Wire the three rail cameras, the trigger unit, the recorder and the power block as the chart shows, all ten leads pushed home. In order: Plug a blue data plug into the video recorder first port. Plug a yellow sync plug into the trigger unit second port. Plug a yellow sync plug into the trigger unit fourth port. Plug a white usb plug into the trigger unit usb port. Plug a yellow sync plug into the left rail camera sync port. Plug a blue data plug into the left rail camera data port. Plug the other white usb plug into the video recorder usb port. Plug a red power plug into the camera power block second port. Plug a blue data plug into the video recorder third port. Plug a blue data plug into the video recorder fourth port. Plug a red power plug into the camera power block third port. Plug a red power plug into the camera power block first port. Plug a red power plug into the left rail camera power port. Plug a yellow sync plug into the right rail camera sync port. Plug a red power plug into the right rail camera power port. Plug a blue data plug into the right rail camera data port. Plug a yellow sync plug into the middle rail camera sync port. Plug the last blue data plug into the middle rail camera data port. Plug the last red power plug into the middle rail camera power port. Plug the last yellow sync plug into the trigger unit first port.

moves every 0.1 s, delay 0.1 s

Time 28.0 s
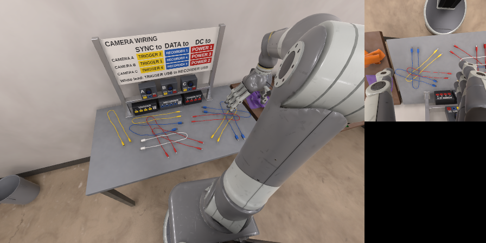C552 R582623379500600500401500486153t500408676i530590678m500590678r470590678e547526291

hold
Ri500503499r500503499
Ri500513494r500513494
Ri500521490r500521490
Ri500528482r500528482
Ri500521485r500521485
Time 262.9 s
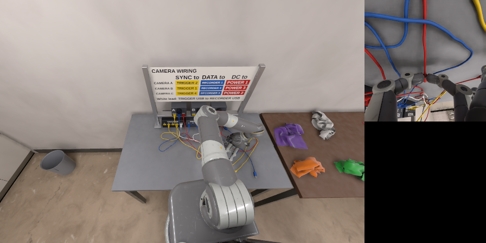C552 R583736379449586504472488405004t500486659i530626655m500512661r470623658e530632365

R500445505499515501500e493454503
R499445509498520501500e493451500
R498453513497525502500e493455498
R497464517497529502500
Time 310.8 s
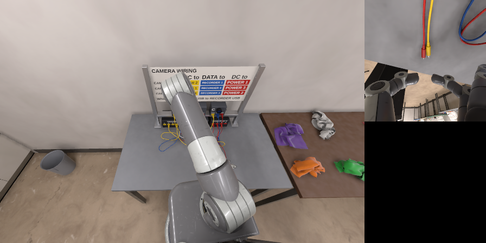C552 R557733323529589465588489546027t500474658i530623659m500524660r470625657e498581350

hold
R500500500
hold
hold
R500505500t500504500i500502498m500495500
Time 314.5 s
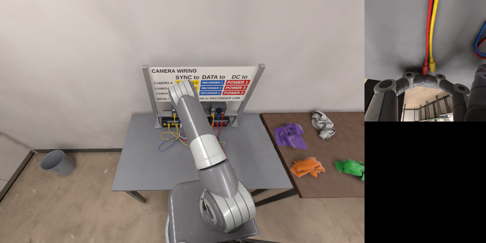C552 R557744323528589465588490546000t500489657i530622659m500506659r470625656e502590356

hold
Ri500503497
hold
hold
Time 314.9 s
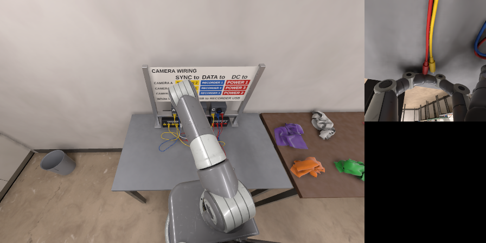C552 R557744323528589465588490546000t500489657i530627655m500506659r470626655e502590356

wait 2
R494496500
R486491500
R476490501
R469493501
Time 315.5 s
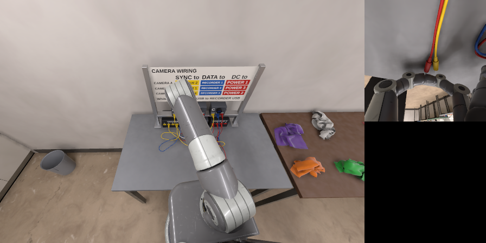C552 R550741324528590466588490546000t500489657i530627655m500507659r470626655e495587352

R469498501
R473504501499500501500
R482509501
R490510501
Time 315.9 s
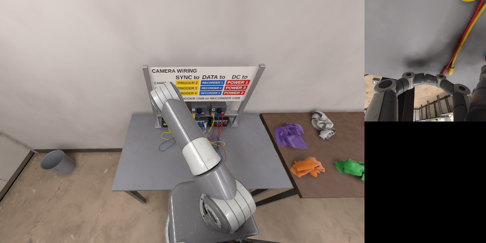C552 R539742324528589465588491546000t500489658i530627655m500507660r470626655e486588347

R496506500
hold
hold
hold
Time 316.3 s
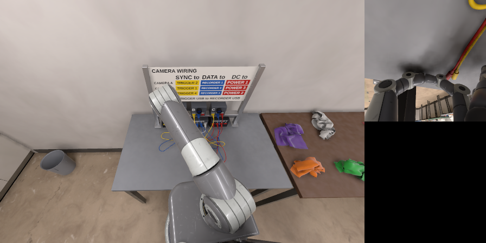C552 R538744324528589465588491546000t500489658i530627655m500507660r470626655e485589347

R500500500
Rt500492501i500498502m500510501r500498502
Rt500485501m500517500
Rm500515500
Rt500491500
